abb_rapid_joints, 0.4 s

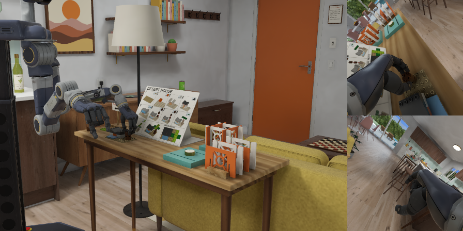R joints 43 6 22 117 5 -59 -7, 303 -598 212, 23 -39 -89, 45 -77 45, 46, tips 15 5 123, 15 89 124, 6 43 74, -10 40 66, -21 39 59. L joints -32 21 25 82 20 -78 -52, 489 17 50, -1 0 -100, -53 85 0, 24, tips 16 -26 124, 24 -66 125, 6 -66 125, -10 -43 56, -22 -42 51. Torso joints 630. Base. Camera 210 -1856 523, 27 94 -20, 96 -27 0
T_ROB_R: MoveAbsJ [43.0,6.0,22.3,116.7,4.5,-58.9,-6.7], vmax, fine, tool0;
T_ROB_R: g_MoveTo 46.3;
T_ROB_R: Set_thumb [14.9,4.7,123.3];
T_ROB_R: Set_index [15.2,89.0,124.1];
T_ROB_R: Set_middle [6.2,43.0,73.7];
T_ROB_R: Set_ring [-10.0,40.1,65.8];
T_ROB_R: Set_little [-21.1,38.6,59.4];
T_ROB_L: MoveAbsJ [-32.3,21.0,25.4,81.6,20.1,-77.6,-51.7], vmax, fine, tool0;
T_ROB_L: g_MoveTo 24.2;
T_ROB_L: Set_thumb [15.6,-26.5,124.1];
T_ROB_L: Set_index [24.3,-65.7,125.0];
T_ROB_L: Set_middle [6.4,-65.5,124.6];
T_ROB_L: Set_ring [-9.8,-42.7,55.8];
T_ROB_L: Set_little [-22.0,-41.7,50.7];
Set_torso [629.8];
Set_base [0.0,0.0,0.0];

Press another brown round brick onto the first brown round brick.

T_ROB_R: MoveAbsJ [42.9,6.1,22.2,116.5,4.2,-58.9,-6.5], vmax, fine, tool0;
T_ROB_R: g_MoveTo 46.6;
T_ROB_R: Set_thumb [15.0,4.6,123.3];
T_ROB_R: Set_index [14.5,89.4,124.6];
T_ROB_R: Set_middle [6.2,43.1,73.5];
T_ROB_R: Set_ring [-10.0,40.2,65.8];
T_ROB_R: Set_little [-20.7,38.6,59.4];
T_ROB_L: MoveAbsJ [-32.0,20.7,25.4,79.6,20.6,-75.5,-52.8], vmax, fine, tool0;
T_ROB_L: g_MoveTo 9.2;
T_ROB_L: Set_thumb [18.2,-47.5,118.1];
T_ROB_L: Set_index [22.5,-54.6,121.7];
T_ROB_L: Set_middle [5.8,-56.9,121.9];
T_ROB_L: Set_ring [-9.9,-42.7,55.7];
T_ROB_L: Set_little [-21.6,-41.4,51.1];
Set_base [0.0,0.1,0.0];
